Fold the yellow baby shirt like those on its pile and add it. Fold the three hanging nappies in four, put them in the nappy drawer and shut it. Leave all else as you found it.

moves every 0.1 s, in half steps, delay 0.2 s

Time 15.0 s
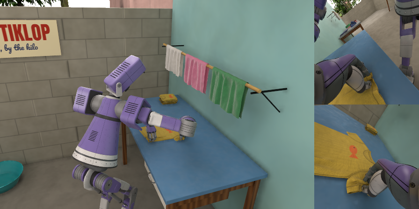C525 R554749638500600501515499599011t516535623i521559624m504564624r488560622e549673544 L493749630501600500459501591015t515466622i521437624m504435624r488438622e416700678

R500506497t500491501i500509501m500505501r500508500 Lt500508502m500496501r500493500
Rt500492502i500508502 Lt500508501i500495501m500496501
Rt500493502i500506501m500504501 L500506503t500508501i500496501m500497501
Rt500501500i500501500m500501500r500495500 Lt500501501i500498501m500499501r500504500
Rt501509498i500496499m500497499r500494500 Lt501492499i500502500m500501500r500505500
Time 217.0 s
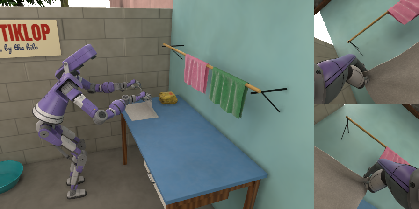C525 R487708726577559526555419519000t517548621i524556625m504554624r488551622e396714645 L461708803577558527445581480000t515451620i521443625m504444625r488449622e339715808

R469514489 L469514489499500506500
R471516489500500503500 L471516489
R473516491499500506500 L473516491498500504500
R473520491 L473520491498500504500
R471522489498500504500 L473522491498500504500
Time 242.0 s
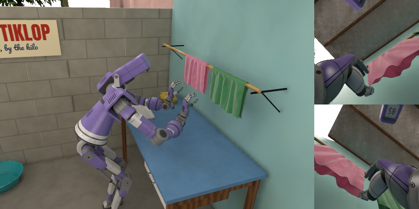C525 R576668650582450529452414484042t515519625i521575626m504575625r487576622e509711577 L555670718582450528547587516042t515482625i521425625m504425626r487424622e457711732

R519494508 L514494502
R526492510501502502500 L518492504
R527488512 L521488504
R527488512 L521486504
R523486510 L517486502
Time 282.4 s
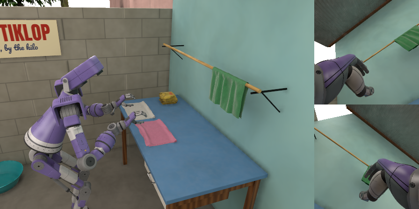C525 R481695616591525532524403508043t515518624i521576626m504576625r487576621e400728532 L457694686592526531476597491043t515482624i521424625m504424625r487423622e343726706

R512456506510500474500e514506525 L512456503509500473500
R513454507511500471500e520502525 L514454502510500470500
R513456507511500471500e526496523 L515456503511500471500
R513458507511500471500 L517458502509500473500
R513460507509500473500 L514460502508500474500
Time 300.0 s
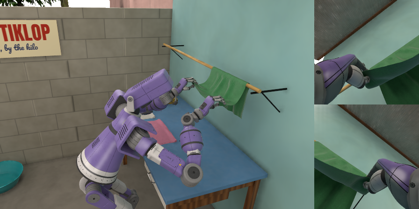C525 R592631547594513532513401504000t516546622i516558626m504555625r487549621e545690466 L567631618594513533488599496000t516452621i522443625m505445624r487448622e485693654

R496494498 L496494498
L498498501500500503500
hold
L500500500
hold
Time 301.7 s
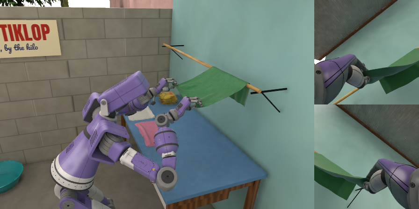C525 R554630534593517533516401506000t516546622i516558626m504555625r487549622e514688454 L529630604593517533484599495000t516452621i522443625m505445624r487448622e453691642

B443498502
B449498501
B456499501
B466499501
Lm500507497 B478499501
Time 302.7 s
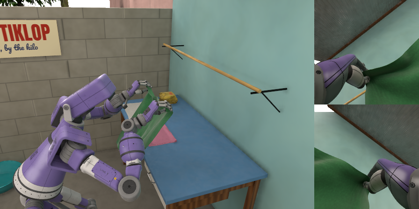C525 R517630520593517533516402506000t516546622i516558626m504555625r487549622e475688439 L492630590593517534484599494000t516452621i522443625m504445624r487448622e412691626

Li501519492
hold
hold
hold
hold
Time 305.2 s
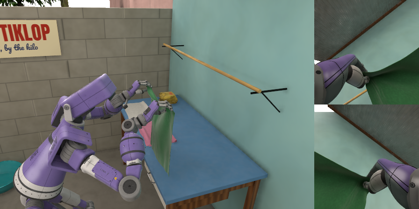C525 R518630520593517533516402506000t516546622i516558626m504555625r487549622e475688439 L492630590593517534484599494000t515451621i519442625m504445624r487448622e412691626

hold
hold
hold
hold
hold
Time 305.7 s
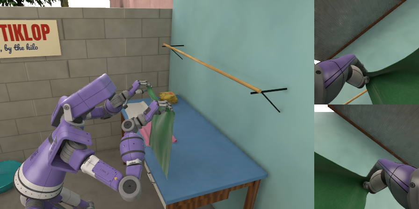C525 R518630520593517533516402506000t516546622i516558626m504555625r487549622e475688439 L492630590593517534484599494000t515451621i519442625m504445624r487448622e412691626

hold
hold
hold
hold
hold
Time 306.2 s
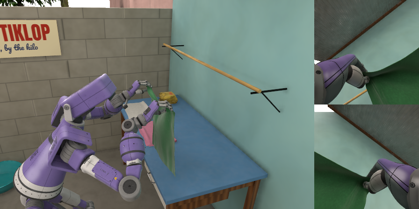C525 R518630520593517533516402506000t516546622i516558626m504555625r487549621e475688439 L492630590593517534484599494000t515451621i519442625m504445624r487448622e412691626

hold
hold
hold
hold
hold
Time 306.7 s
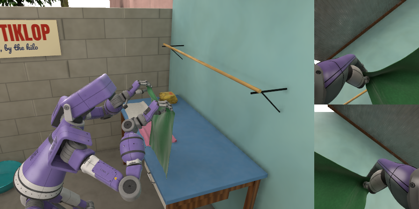C525 R518630520593517533516402506000t516546622i516558626m504555625r487549621e475688439 L492630590593517534484599494000t515451621i519442625m504445624r487448622e412691626

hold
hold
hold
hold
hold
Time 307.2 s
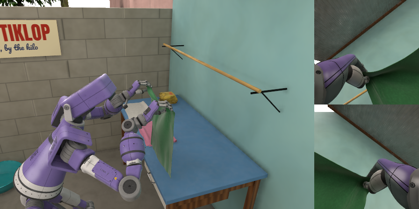C525 R518630520593517533516402506000t516546622i516558626m504555625r487549621e475688439 L492630590593517534484599494000t515451621i519442625m504445624r487448622e412691626

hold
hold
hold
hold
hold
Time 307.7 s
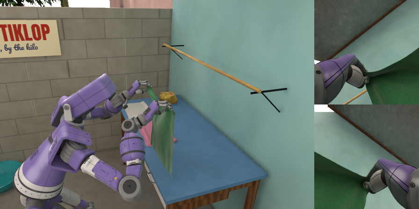C525 R518630520593517533516402506000t516546622i516558626m504555625r487549622e475688439 L492630590593517534484599494000t515451621i519442625m504445624r487448622e412691626

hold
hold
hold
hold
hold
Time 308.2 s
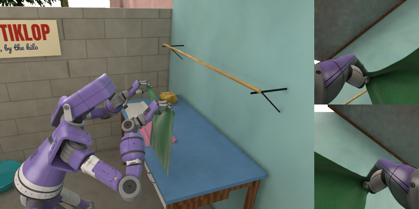C525 R518630520593517533516402506000t516546622i516558626m504555625r487549622e475688439 L492630590593517534484599494000t515451621i519442625m504445624r487448622e412691626

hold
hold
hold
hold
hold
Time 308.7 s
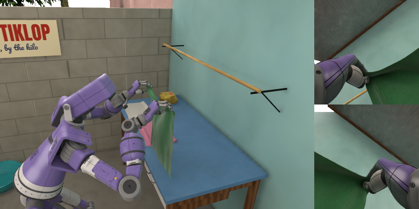C525 R518630520593517533516402506000t516546622i516558626m504555625r487549621e475688439 L492630590593517534484599494000t515451621i519442625m504445624r487448622e412691626

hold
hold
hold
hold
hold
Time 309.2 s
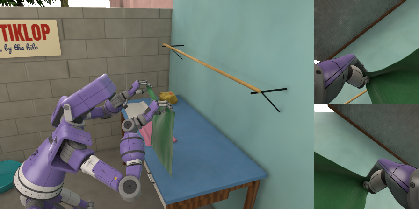C525 R518630520593517533516402506000t516546622i516558626m504555625r487549621e475688439 L492630590593517534484599494000t515451621i519442625m504445624r487448622e412691626

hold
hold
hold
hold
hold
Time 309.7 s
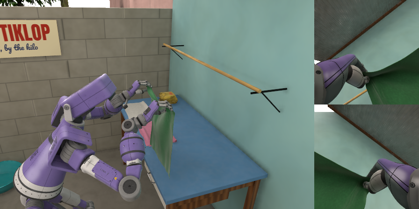C525 R518630520593517533516402506000t516546622i516558626m504555625r487549622e475688439 L492630590593517534484599494000t515451621i519442625m504445624r487448622e412691626

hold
R499500498498498504500 L498500501500502503500
R496498498496498508500 L496498501498504507500
R492496496495496514500 L491496502495506514500
R491496495493494518500 L490496503495506519500
R490496493490492523500 L488496504493508523500
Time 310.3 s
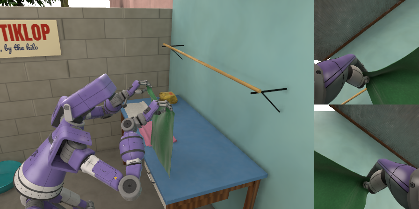C525 R517630520592522534520402508000t516546622i516558626m504555625r487549621e475687439 L491630591592521532480598493000t515451621i519442625m504445624r487448622e412690627

R487496493490492526500 L487496503491510527500
R484494492488492527500 L484494502490512530500
R485494494488490527500 L484496502492512529500
R487496493488492527500 L484496502494510528500
R487496493487492525500e504460495 L486496501494508528500
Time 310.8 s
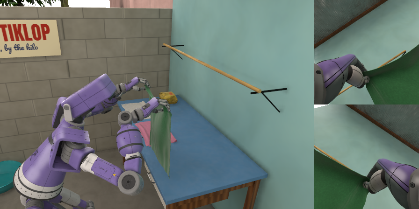C525 R513630518580547538542411520000t516546622i516558626m504555625r487549621e476676436 L487630591586547520454588490000t515451621i519442625m504445624r487448622e410679631

R484496492487492523500e502462496 L485496497494506525500
R484498492489494521500e503468500 L485498497496506524500
R484500492489494521500 L484500495496506524500
R482500493487494523500 L482500496495506526500
R481500492487494523500 L480500493495506526500
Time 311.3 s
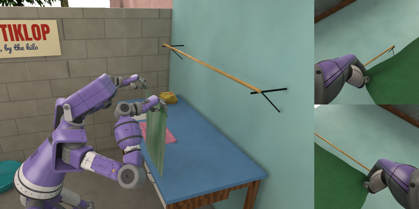C525 R508630516565567536558425532000t516546622i516558626m504555625r487549621e477667436 L483630590574566512434575489000t515451621i519442625m504445625r487448622e412670631

R478500492487494523500 L478500492497506525500e504466499
R477502493487494523500 L478502492497506525500
R478504494486494521500 L478504494497506525500
R481506495487496520500 L481506495497506522500e496472501
R482506493489496519500e496474498 L481506492497504520500e486466505
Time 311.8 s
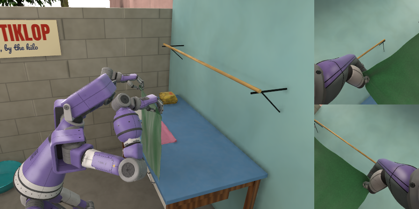C525 R502631514548582530570443544000t516546622i516558626m504555625r487549621e479660439 L476631588556582506418557491000t515451621i519442625m504445625r487448622e413662631

R482506493491496515500e493474491 L482506493498504517500e484468505
R485508494491496512500e493480491 L485508494499504516500e488478504
R489508496495498509500e493488491 L489508496499502511500e491488505
R493510498496500505500e492492486 L492510496498500507500e488490504
R494514499e493498485 L493514498500500503500
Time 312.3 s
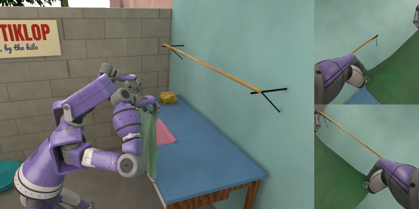C525 R497633512536590524575457550000t516546622i516558626m504554625r487549621e477654437 L471634586543590503410543493000t515450620i519442625m504445625r487448622e410655632

R493516498e492502483 L493516498
R496522498e492506483 L496522498
R497526500 L499526498
R497528500 L497528500
R496530498 L497530500
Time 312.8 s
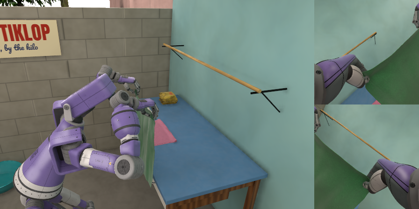C525 R496639512536591523575458551000t516546622i516558626m504554625r487549621e475655433 L470639586542591503410542493000t515450620i519442625m504445625r487448622e407657634

R498530497 L497532500
R499532498 L499532498
R500532500 L499532498
R500530500 L498530501
R501528502 L501528502
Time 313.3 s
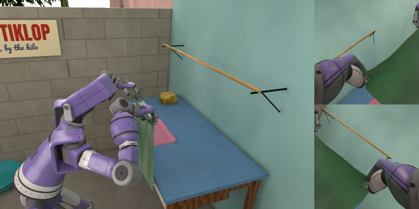C525 R495647511536591523575457551000t516546622i516558626m504554625r487549621e473660429 L469647585542591503410543493000t515450620i519442625m504445625r487448622e404663635

R504526502502500499500 L507526502
R512526503503500498500 L514526505500500497500
R519526505502502496500 L518526507501498494500
R525526509504502495500 L523526510501498492500
R529528511505502494500e498532497 L529528511501498492500e494534499
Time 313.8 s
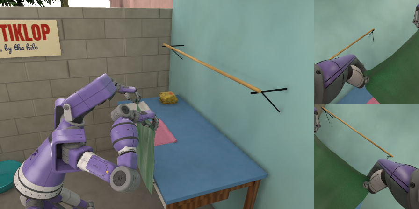C525 R497654512537590525575456550000t516546622i516558626m504554625r487549621e472664427 L471654586544590503410544493000t515450620i519442625m504445625r487448622e401667636

R531528511505504491500 L531528511501496489500e499536496
R535526513507504490500 L537526512501496489500
R539526515507504490500 L540526512501496489500
R542526515507504490500 L542526515502496486500
R544526514507504487500 L543526517502496486500
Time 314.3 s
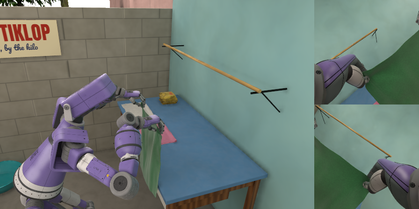C525 R507662516545585528572447545000t516546622i516558626m504554625r487549621e471673426 L481662590552585506415553491000t515451620i519442625m504445625r487448622e400676636

R544526514507504487500 L543526517502494486500
R545526516507506490500 L545526516502494486500
R545526516507506490500 L545524516502496486500i501520492
R543526517506504488500m501492496 L545524516502496486500
R542522515506504488500 L541522514502496486500r500501500
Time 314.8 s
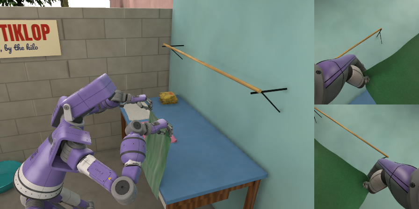C525 R520668520555578531568437538000t516546622i516558626m504554625r487549621e470681428 L494668594562578510423563488000t516451621i520442625m504445625r487448622e400685634

R542522515507504490500 L541524514503494488500m500508496
R539522515507506490500e500522513 L539522515501494489500e508522491
R535522513505506491500 L538522513501496489500
R535522513505506491500 L537520512503496490500t502479489
R535522513504506492500 L536520510503494490500
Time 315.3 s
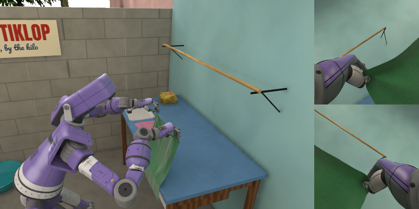C525 R531674524564570532563429531000t517546622i516558626m504554625r487549621e471688432 L505674598570570514431571486000t517451621i523443626m503447624r487449622e402692631

R538522513503506490500 L537522512503492490500
R537522515503506490500 L535522513503494490500
R537522515504506489500 L537522512503494490500
R535520513505506491500 L538520513503492490500
R537520515504508492500 L538522513503492490500
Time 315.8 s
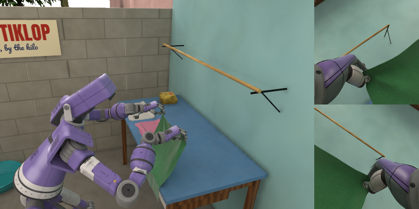C525 R541680528571564530558423526000t517546622i516558626m504554625r487549621e472695439 L516679601575564520438577484000t517450621i523442626m503447624r487449622e406699626

R535518513504508492500 L537520512501494492500e518516481
R535518513504506492500 L537516512501494492500
R535514513503504490500e504512525 L535512513503494490500
R535512513504504492500 L534512512504496492500
R535510513502504493500 L534512512502496493500
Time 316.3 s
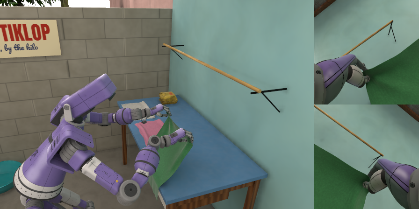C525 R550684531576558528554418520000t517546622i516558626m504554625r487549621e472700445 L525684605578558525445582482000t517450621i523442626m503447624r487449622e410703621

R534508512502502493500 L534510512502498493500
R534506512504500492500 L534508512502500493500
R535506513504500492500 L535506513501500492500
R537506515502500493500 L539504515501500492500
R539504515502500493500 L539504515502500493500e525498480
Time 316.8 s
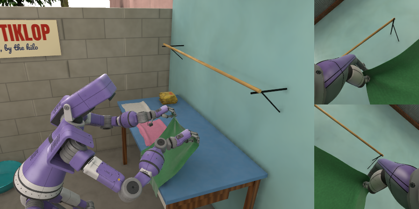C525 R561686535581551528548414517000t517546622i516558626m504554625r487549621e473703454 L536686608581551528451586483000t517450621i523442626m503447624r487449622e416706614

R540504512502502493500 L538502513504498492500m501506497e525496480
R540504512502502493500 L538504513502498493500e526498475
R537504512502500493500 L535506513502500493500
R534504512504500495500 L533502513502500493500
R529504511504500495500 L529502511501500494500
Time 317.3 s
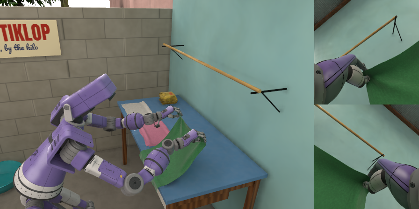C525 R572687538584546529543411515000t517546622i516558626m504554625r487549621e475704463 L546687612584546529457589485000t517450621i523442626m504447624r487449622e423706608

R523500510 L525500509502500496500
R516500505500500497500e504494515 L518502507
R510500503500500497500e503494508 L511502501
R504502502
L500500500
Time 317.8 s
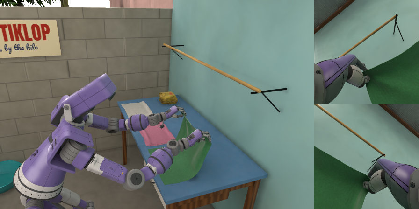C525 R578688540585543530540410514000t517546622i516558626m504554625r487549621e475703469 L552688614585543530459590486000t517450621i523442626m504447624r487449622e428705603

hold
hold
hold
hold
hold
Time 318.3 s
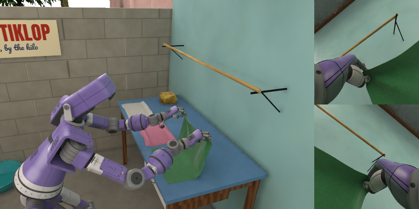C525 R578688541586542530540409514000t517546622i516558626m504554625r487549621e475703470 L552688614585543530459590486000t517450621i523442626m504447624r487449622e428705603

hold
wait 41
R499504498 L500504500
R499510498498500501500 L497508500
R496518498498500504500 L496516498498500501500
R493524498499500506500 L494524499496500505500
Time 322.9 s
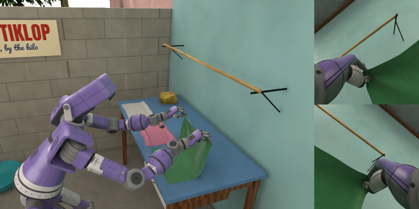C525 R578688540586542530540409514000t517546622i516558626m504554625r487549621e475703469 L552688614585543530459590486000t517450621i523442626m504447624r487449622e428705602

R493530498498500507500 L493530498498500507500
R492532496496500508500 L490532497498500507500
R489534496496500508500 L490534497498500507500
R489532496498500507500 L490532497498500507500
R489528496498500507500 L489530496496500508500
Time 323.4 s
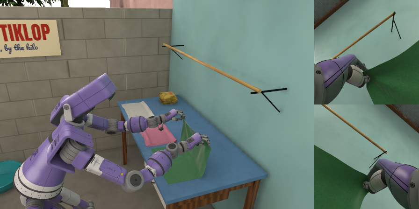C525 R576696539583548528546412516000t517546622i516558626m504554625r487549621e474705467 L550696613583548529455588484000t517450621i523442626m504447624r487449622e425708603

R489524496498500507500 L486526495498500507500e488502514
R485522494498500507500 L485522494499500506500
R482518493 L482516493499500506500
R480514493498500504500 L480514493498500504500
R478512492498500504500 L478512492498500504500
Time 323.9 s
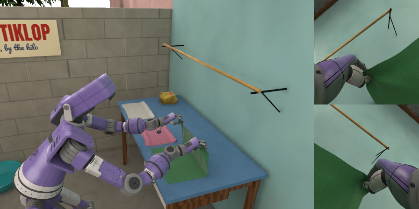C525 R572703538580554527551416518000t517546622i516558626m504554625r487549621e472708464 L547703612580553528450585483000t517450621i523442626m504447624r487449622e422710606

R474514490499500506500e495502474 L474512492498500504500
R471512492e494502472 L471512489498500504500
R469510489498500504500e492506473 L469510489498500504500
R469510489e489508476 L469510489498500504500
R469510489498500504500 L469510489498500504500
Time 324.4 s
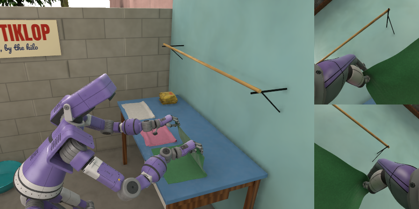C525 R565707536578557527554418518000t517546622i516558626m504554625r487549621e470709457 L539706610578557527447582481000t517450621i523442626m504447624r487449622e415712609

R469510489 L469512489
R469512489498500504500 L470512490500500503500
R471512489 L470512490498500504500
R471514489500500503500 L471514489498500504500
R473514491501500504500 L474516490500500503500
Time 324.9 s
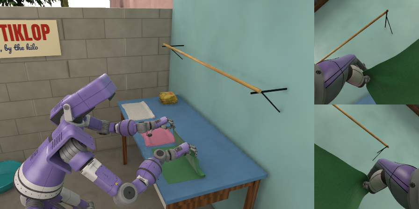C525 R557709533576560526556420520000t517546622i516558626m504554625r487549621e467711452 L532709607576559526444581480000t517450621i523442626m504447624r487449622e410715611

R475518491498500504500 L475516491500500503500
R477520493498500504500 L477520493498500504500
R477522493498500504500 L477522493498500504500e481502507
R475526491498500504500 L475526491499500506500
R475528491498500504500e488506481 L475528491
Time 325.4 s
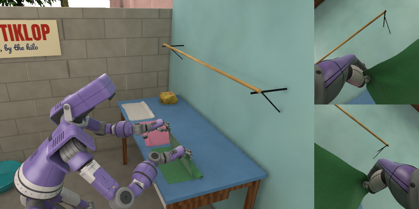C525 R550714531574562525559422520000t517546622i516558626m504554625r487549621e463713447 L524714604574562525442579479000t517450621i523442626m504447624r487449622e404717612

R474532490e487506483 L474532490498500504500
R475532491498500504500 L475532491498500504500
R475532491499500506500 L475532491498500504500
R477532493 L475532491498500504500
R478532492500500503500 L477530493
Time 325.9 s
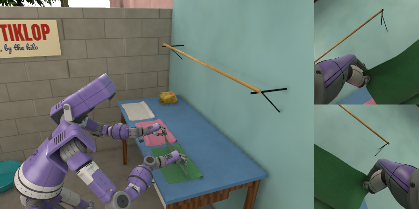C525 R542723528571566524562425522000t517546622i516558626m504554625r487549621e459716442 L517722602572565525439576478000t517450621i523442626m504447624r487449622e397720613

R481528492498500504500 L480530493500500503500
R480528493498500504500 L481530492498500504500
R481526495 L482526493498500504500
R484524495500500503500 L484524495
R488522494 L488520497500500503500e488502501
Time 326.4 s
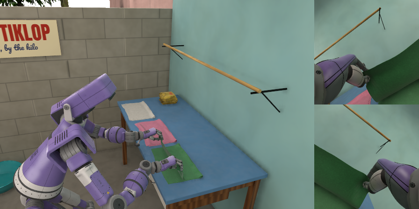C525 R537730526569568524564427522000t517546622i516558626m504554625r487549621e455718440 L511730600570567524436574478000t517450621i523442626m504447624r487449622e392722612

R491518495500500503500 L490518497e492500503
R493512498 L493512498
R494508499 L495508496
hold
hold
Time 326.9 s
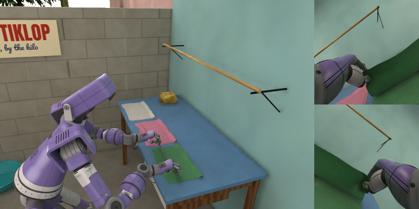C525 R534735525568569524566428522000t517546622i516558626m504554625r487549621e452720439 L508735599569569523435573477000t517450621i523442626m504447624r487449622e389723611

hold
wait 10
R499502498 L498504501
R499506498 L497506500
R496512498 L496512498
R493516498 L495516496
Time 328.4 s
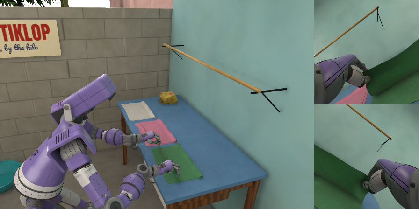C525 R533736525568569524566428522000t517546622i516558626m504554625r487549621e452720439 L508736599569569523435573477000t517450621i523442626m504447624r487449622e389724611

R493518498499500498500e495502496 L493518498
R493520498 L492520496
R492520496 L492522496
R490522497502500499500 L492522496502500499500
R493520498 L492520496
